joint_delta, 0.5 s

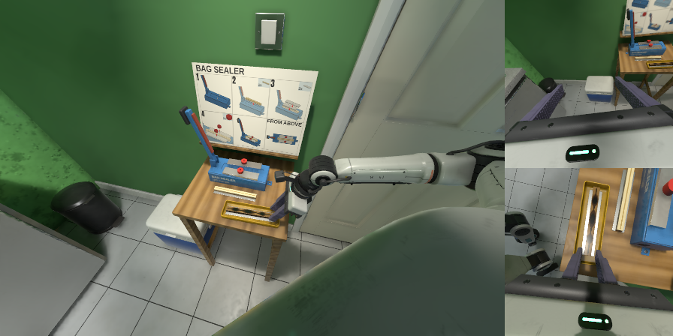R joints 38 74 -67 125 -116 54 -1, 376 -246 37, 23 30 -93, 79 -62 0, 32. L joints -18 48 65 125 -85 89 -22, 383 426 340, 76 -37 -54, -46 -89 -4, 128. Torso joints 350. Base. Head -28 46. Camera 142 -38 581, 62 -32 -72, -46 -89 0

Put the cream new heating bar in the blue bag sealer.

R574390537400516601495503 B500500500
